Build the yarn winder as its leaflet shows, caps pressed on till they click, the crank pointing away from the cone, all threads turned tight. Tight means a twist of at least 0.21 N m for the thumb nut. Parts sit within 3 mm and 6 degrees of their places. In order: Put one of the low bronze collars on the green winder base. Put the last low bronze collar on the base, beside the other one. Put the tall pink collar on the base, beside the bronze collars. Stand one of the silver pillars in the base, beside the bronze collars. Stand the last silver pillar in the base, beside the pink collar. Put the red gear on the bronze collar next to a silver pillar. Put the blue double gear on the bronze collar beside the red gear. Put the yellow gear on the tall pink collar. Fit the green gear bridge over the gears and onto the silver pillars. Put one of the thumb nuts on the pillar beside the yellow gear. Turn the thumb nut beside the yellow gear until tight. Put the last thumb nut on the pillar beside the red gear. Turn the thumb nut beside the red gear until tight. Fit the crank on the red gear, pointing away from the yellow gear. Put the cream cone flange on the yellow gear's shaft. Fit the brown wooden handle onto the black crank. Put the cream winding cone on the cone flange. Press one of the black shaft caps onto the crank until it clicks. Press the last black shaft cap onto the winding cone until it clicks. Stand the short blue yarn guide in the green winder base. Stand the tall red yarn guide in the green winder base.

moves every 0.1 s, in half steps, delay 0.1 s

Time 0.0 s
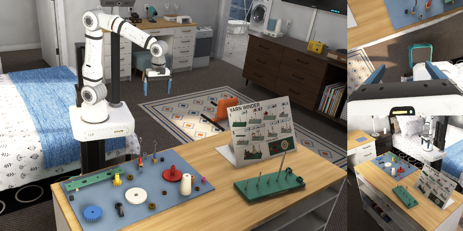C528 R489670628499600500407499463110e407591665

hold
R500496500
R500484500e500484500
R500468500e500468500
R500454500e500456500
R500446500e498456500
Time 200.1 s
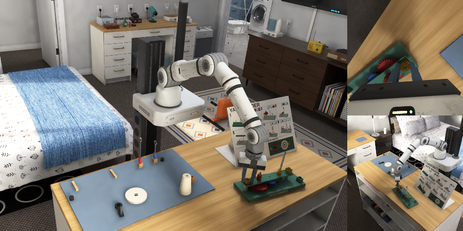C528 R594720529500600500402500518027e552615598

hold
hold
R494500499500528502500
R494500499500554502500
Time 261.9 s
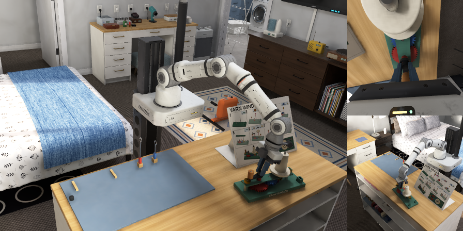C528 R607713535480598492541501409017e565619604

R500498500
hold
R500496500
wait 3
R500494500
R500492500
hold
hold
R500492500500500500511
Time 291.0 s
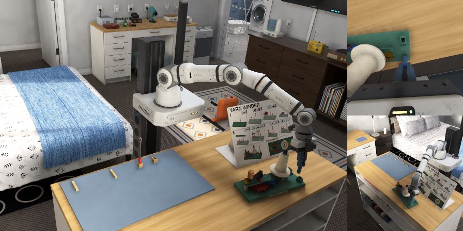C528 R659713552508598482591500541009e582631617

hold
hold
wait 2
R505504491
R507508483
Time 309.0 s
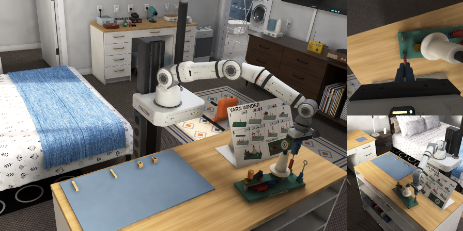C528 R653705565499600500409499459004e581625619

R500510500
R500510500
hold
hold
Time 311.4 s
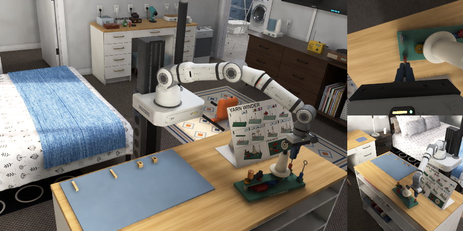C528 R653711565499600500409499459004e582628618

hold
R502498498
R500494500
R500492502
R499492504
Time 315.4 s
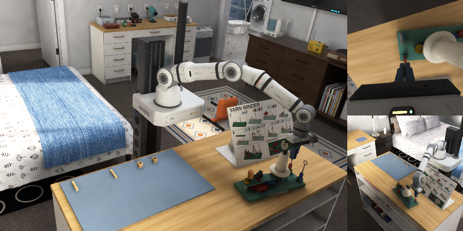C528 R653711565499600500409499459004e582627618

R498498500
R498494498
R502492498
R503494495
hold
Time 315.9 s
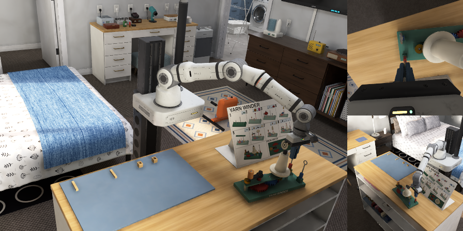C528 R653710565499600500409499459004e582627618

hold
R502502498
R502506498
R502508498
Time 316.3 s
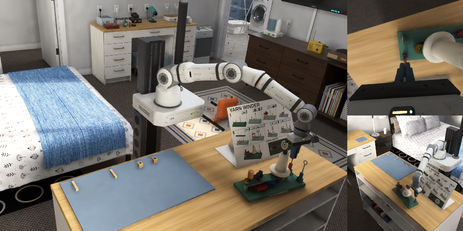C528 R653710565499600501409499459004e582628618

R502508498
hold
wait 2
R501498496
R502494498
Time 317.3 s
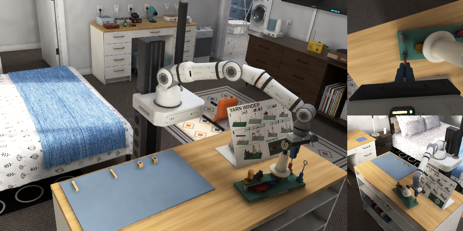C528 R653710565499600499409499459004e582626618

R498502502
R498506502
R498508502
R498508502
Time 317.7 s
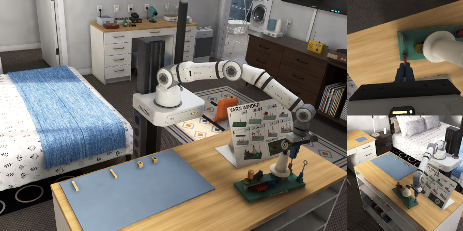C528 R653711565499600499409499459004e582626619

R498506502
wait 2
R498498502
R498494502
R502492500
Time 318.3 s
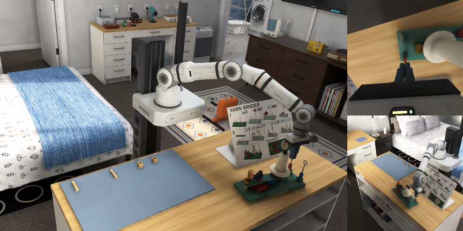C528 R653711565499600499409499459004e582626619

R504494497
hold
hold
R502502500
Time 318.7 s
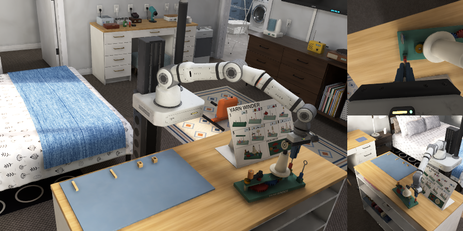C528 R653710565498600500409499459004e582628618

R502504500
R502506500
R502506498
R502506500
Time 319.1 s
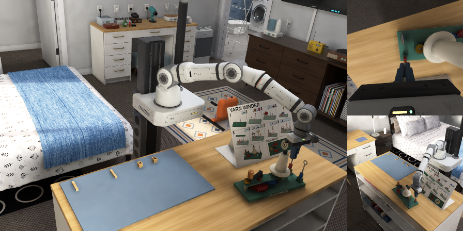C528 R653711565498600500409498459004e582628618

hold
hold
R502498498
R500494500
R498492500
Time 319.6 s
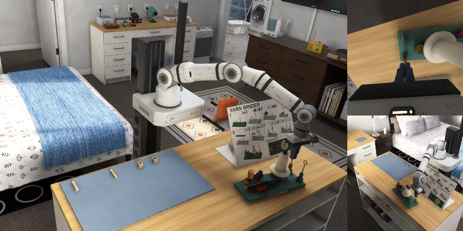C528 R653711565498600500409498459004e582628618

R494494501
hold
hold
R498504500
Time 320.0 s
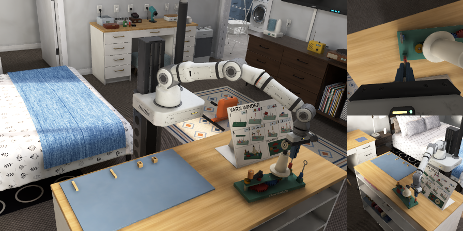C528 R653710565500600500409500459004e581626618

R498506500
R498508500
R498506500
R498504500
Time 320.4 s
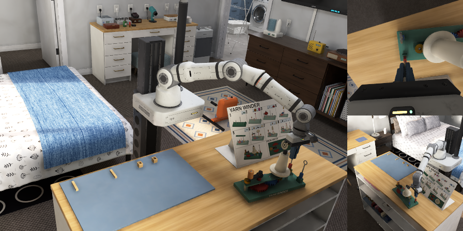C528 R653711565499600500409499459004e582626618

hold
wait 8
R498504500500500502516
hold
hold
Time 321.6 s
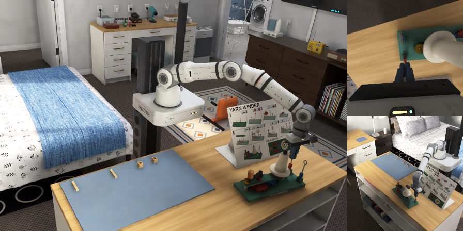C528 R653711565499600500409499459008e582627618

hold
hold
hold
R500492500
R500480500
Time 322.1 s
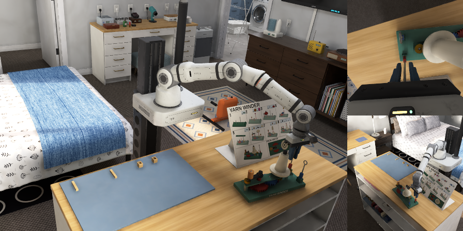C528 R653712565499600500409499459020e582627618

R500464500
R498454500
R500448500
R500446500
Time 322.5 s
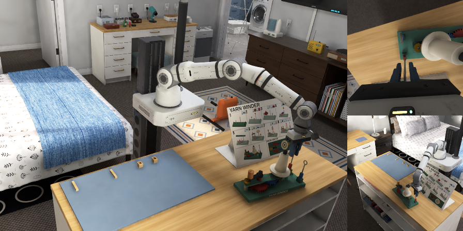C528 R653706565499600500409499459020e581624619

R500446502
R500448502
R498452500
R498460500
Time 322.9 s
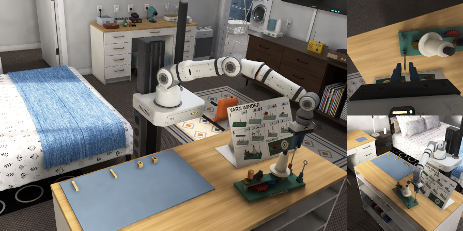C528 R653695565499600500409499459020e580621620

R493462505500500500509
R482456513
R466456526500500500530
R449464537
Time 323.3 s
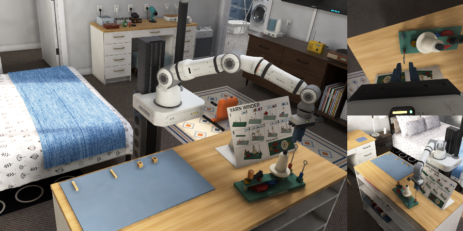C528 R651687566499600500409499459021e578616621

R448476539
R458484529
R474492516
hold
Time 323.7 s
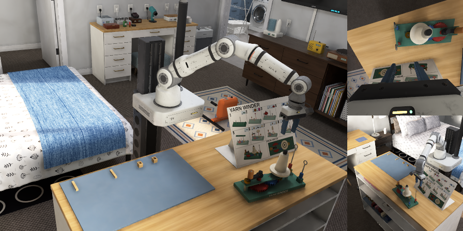C528 R642681573499600500409499459050e570601627

R498500502
hold
hold
hold
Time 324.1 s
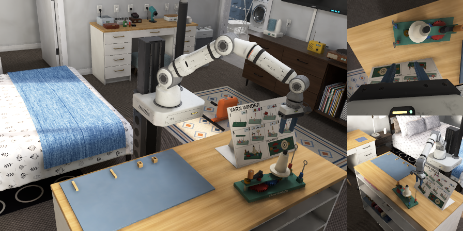C528 R641681574499600500409499459050e569599627

hold
hold
hold
hold
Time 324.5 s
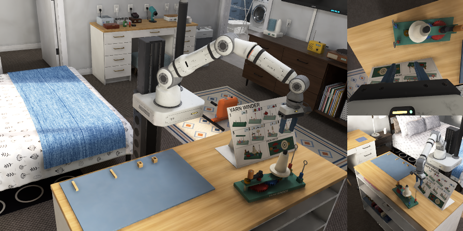C528 R641681574499600500409499459050e569599627

hold
hold
hold
hold
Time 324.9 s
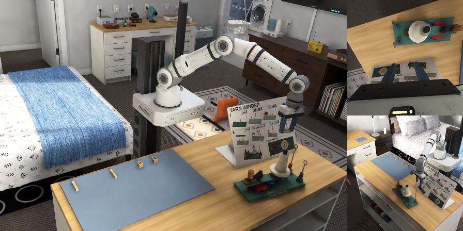C528 R641681574499600500409499459050e569599627

done
